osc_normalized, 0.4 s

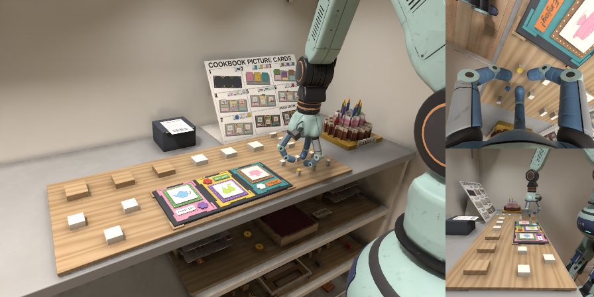R 334 -214 57, 0 1 -100, 97 -26 -1, 29, tips 0 -23 132, 20 11 133, -19 11 133. Base. Camera -33 477 460, 63 -64 -44, -71 -71 2

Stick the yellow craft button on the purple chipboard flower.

[0.002, 0.001, -0.021, -0.007, -0.003, -0.001, 0.60, 0.000, 0.000, 0.000, 0.000, 0.000, 0.000, 0.000, 0.000, 0.000, 0.000, 0.000, 0.000]
